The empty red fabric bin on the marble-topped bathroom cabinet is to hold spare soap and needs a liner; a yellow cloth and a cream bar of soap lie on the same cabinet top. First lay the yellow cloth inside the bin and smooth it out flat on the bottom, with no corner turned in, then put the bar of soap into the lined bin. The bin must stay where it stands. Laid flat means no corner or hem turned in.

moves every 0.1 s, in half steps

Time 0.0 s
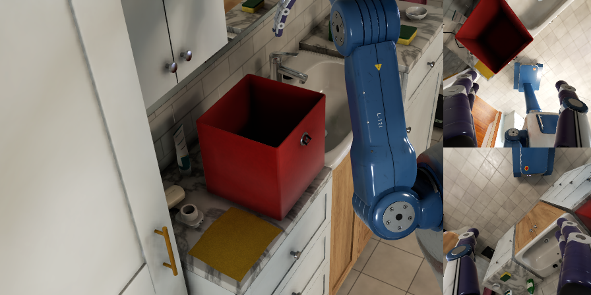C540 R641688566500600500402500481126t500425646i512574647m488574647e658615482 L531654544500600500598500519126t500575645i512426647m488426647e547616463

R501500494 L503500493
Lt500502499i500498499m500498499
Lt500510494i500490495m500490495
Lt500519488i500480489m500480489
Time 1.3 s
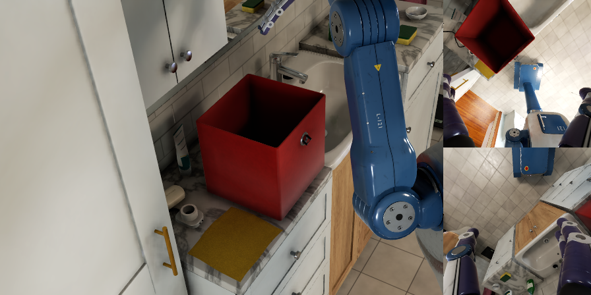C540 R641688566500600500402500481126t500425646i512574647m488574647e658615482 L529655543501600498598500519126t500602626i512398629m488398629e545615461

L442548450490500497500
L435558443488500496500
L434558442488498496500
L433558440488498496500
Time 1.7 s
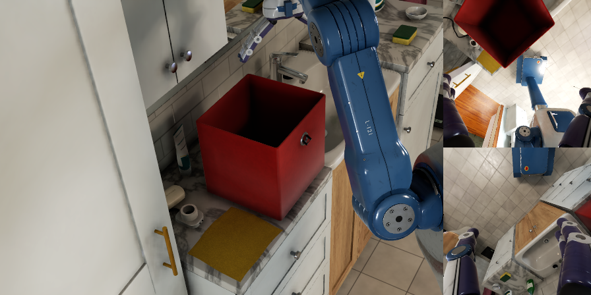C540 R641688566500600500402500481126t500425646i512574647m488574647e658615482 L515667532504599490598498520126t500602626i512398629m488398629e535615454

L433558440486500498500
L433558440486500498500
L433560440486500498500
L433562440488498496500
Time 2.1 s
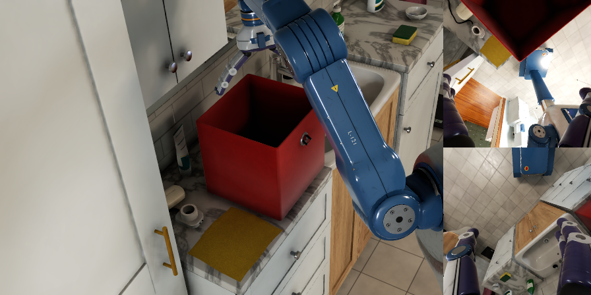C540 R641688566500600500402500481126t500425646i512574647m488574647e658615482 L501680521507598481598497520126t500602626i512398629m488398629e521618449

L433566440489498498500
L438572444490500500500
L446578448493500500500
L454584452
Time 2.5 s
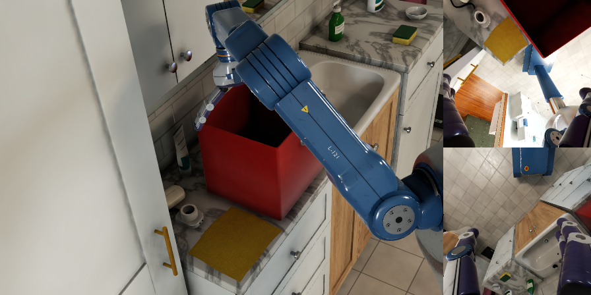C540 R641688566500600500402500481126t500425646i512574647m488574647e658615482 L488696511509596474598497520126t500602626i512398629m488398629e505626443

L459588456498498504500
L464592459501498504500
L472596464503500505500
L478598466505500507500
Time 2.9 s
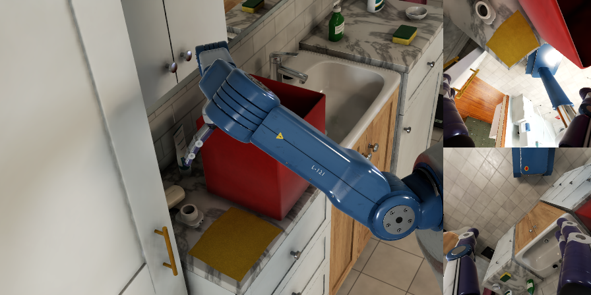C540 R641688566500600500402500481126t500425646i512574647m488574647e658615482 L480716504507597475598498520126t500602626i512398629m488398629e492637437

L482602468507500507500
L484596470507500507500
L485590469506498505500
L489574471505498504500
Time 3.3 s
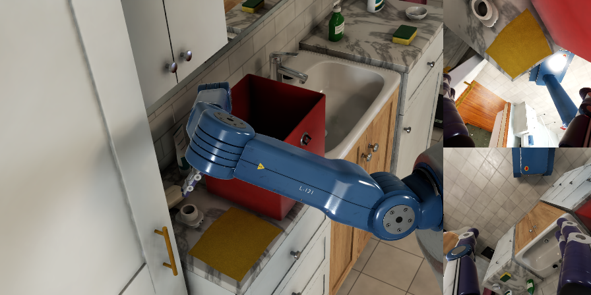C540 R641688566500600500402500481126t500425646i512574647m488574647e658615482 L476738501503598480598501521126t500602626i512398629m488398629e482652431

L491552474505500504500
R502498496 L495528476
hold
hold
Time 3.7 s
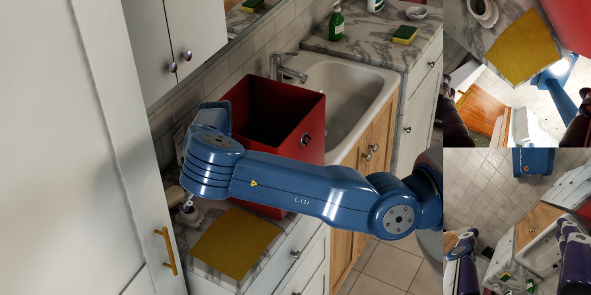C540 R641688566500600500402500481126t500425646i512574647m488574647e658615482 L475746500501599483598503520126t500602626i512398629m488398629e478659429

L502496482
hold
hold
hold
L500494480
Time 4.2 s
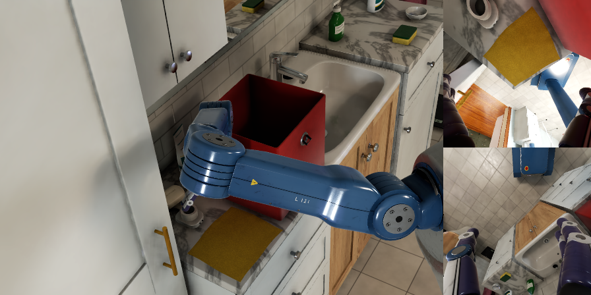C540 R641688566500600500402500481126t500425646i512574647m488574647e658615482 L475746500501599483598503520126t500602626i512398629m488398629e479659429

L501492477
L500494476
hold
hold
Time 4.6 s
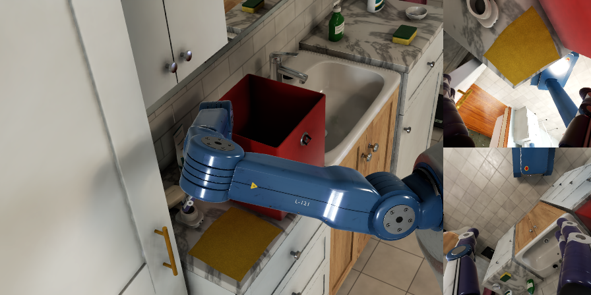C540 R641688566500600500402500481126t500425646i512574647m488574647e658615482 L475746500501599483598503520126t500602626i512398629m488398629e478660428

hold
L503518480502498499500
L507542478506498501500
L508568477508498501500
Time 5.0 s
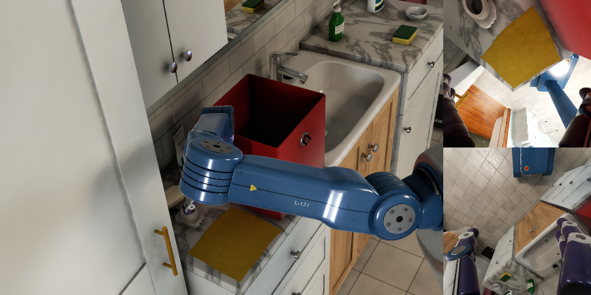C540 R641688566500600500402500481126t500425646i512574647m488574647e658615482 L476750500500599485598503521126t500602626i512398629m488398629e477663428

L510584476511498502500
L511588475513498501500
L511586475513498501500
L505568477510498500500
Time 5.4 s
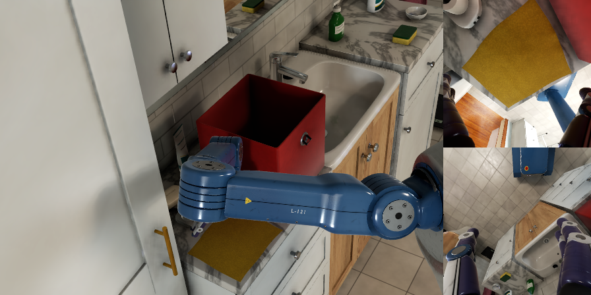C540 R641688566500600500402500481126t500425646i512574647m488574647e658615482 L478770500499600494597502523126t500602626i512398629m488398629e475672428

L504556478510498500500
L500542480
L500530480504500499500
L500514480
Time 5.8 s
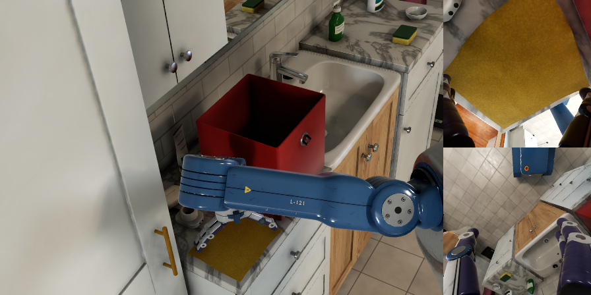C540 R641688566500600500402500481126t500425646i512574647m488574647e658615482 L478782500499600499597501523126t500602626i512398629m488398629e475672433

hold
hold
hold
hold
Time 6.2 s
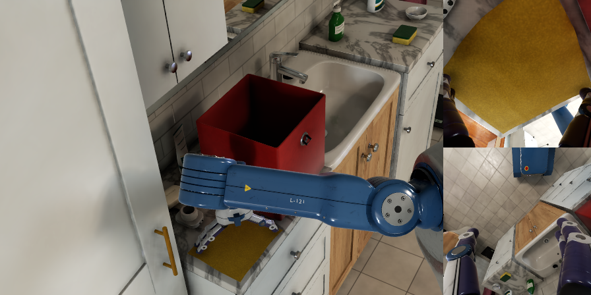C540 R641688566500600500402500481126t500425646i512574647m488574647e658615482 L478783500499600499597501523126t500602626i512398629m488398629e475672433

hold
L500492480
L500494480
L499496478
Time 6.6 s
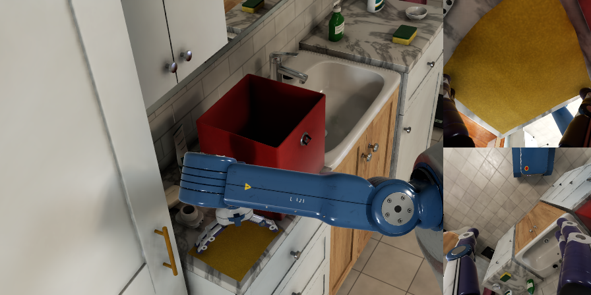C540 R641688566500600500402500481126t500425646i512574647m488574647e658615482 L479783500499600499597501523126t500602626i512398629m488398629e475672434

L500496480
L500496480
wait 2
Lt500499500i500501500
hold
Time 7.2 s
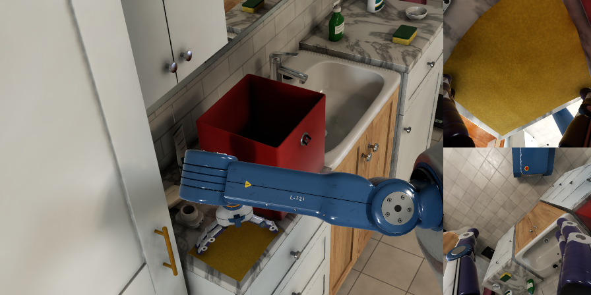C540 R641688566500600500402500481126t500425646i512574647m488574647e658615482 L479784500499600499597501523126t500602626i512399630m488398628e475671435

hold
L500494480t500495505i500506504m500506504
L500494480
L500492480m500506504
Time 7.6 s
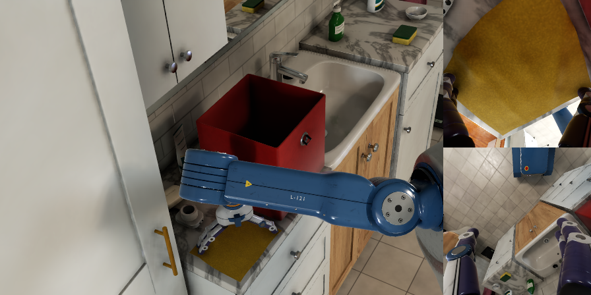C540 R641688566500600500402500481126t500425646i512574647m488574647e658615482 L479784500499600500597501523126t500600628i512402632m488402631e475671435

Lt500495504i500506503m500506503
L499494478t500494505i500506503m500506503
Li500506503m500506503
L501494477t500494505i500506504m500506504
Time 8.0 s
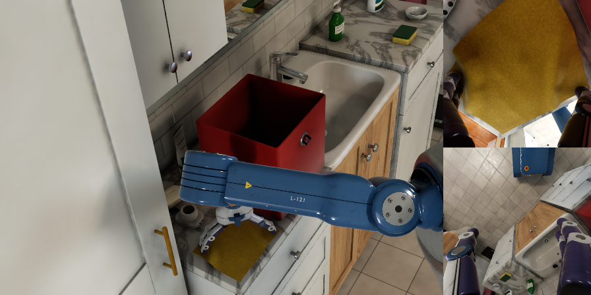C540 R641688566500600500402500481126t500425646i512574647m488574647e658615482 L479783500499600500597501523126t500597630i512407634m488407634e475671435

Lt500494505i500506504m500506504
L499494478t500494505
L499494478t500493505
L499494478t500492506i500506504m500506504
